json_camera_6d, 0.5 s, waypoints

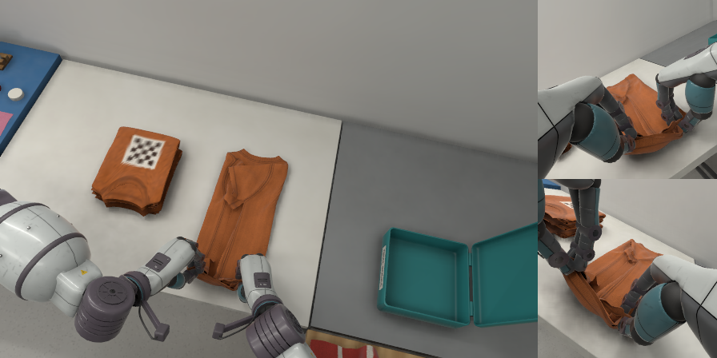R -61 243 960, -26 33 91, 4 -93 36, 3, tips 22 46 152, 30 69 154, 5 70 154. L -168 205 908, 21 37 91, -39 88 -27, 0, tips 21 -51 152, 30 -64 153, 6 -66 154. Base. Camera 986, 7 -47 -88
{"right": {"position": [-0.061, 0.243, 0.960], "rotation": [-0.964, -0.134, -0.230, 0.045, -0.933, 0.356], "gripper": 0.003, "thumb": [0.022, 0.046, 0.152], "index": [0.030, 0.069, 0.154], "middle": [0.005, 0.070, 0.154]}, "left": {"position": [-0.168, 0.205, 0.908], "rotation": [0.899, 0.295, -0.324, -0.386, 0.883, -0.268], "gripper": 0.000, "thumb": [0.021, -0.051, 0.152], "index": [0.030, -0.064, 0.153], "middle": [0.006, -0.066, 0.154]}, "base": [0.000, 0.000, 0.000]}

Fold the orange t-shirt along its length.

{"right": {"position": [-0.061, 0.240, 0.957], "rotation": [-0.965, -0.133, -0.224, 0.044, -0.930, 0.366], "gripper": 0.000, "thumb": [0.024, 0.069, 0.144], "index": [0.029, 0.053, 0.147], "middle": [0.006, 0.063, 0.151]}, "left": {"position": [-0.168, 0.205, 0.908], "rotation": [0.899, 0.295, -0.324, -0.386, 0.883, -0.268], "gripper": 0.001, "thumb": [0.023, -0.060, 0.149], "index": [0.029, -0.061, 0.151], "middle": [0.006, -0.064, 0.153]}, "base": [0.000, 0.000, 0.000]}
